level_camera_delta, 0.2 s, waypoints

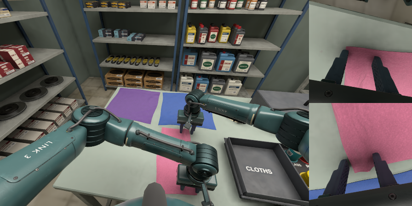R 160 532 418, -1 100 1, -99 -1 15, 42. L 126 532 168, 0 100 1, -99 0 16, 42. Base. Head 0 40. Camera 547, 0 64 77, 100 0 0

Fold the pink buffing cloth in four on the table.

R502501500500500500499 L501503499500500500501 B500500500 E500500
